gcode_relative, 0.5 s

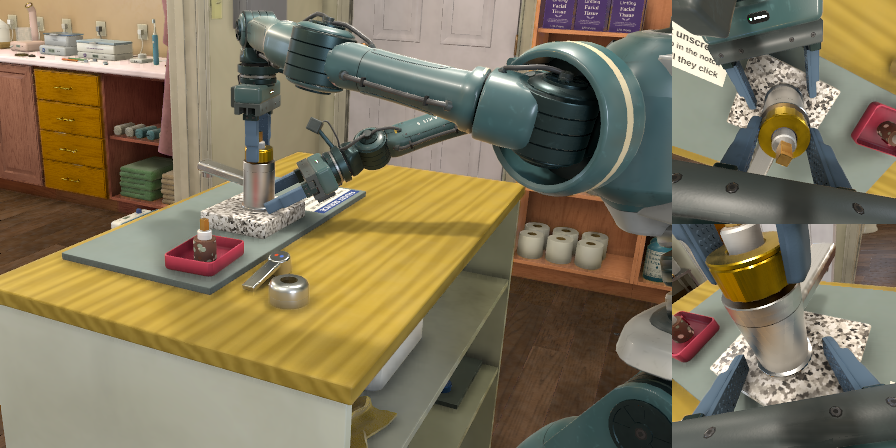R 601 266 57, 40 81 -43, 89 -45 0, 81. L 609 284 145, 0 0 -100, -63 78 0, 48. Base. Camera -462 952 442, 74 -59 -32, -61 -79 3

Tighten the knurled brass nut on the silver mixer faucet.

T2 G91 G1 X1.2 Y0.1 Z0.8 A0.0 B-0.2 C-7.8 S46.4
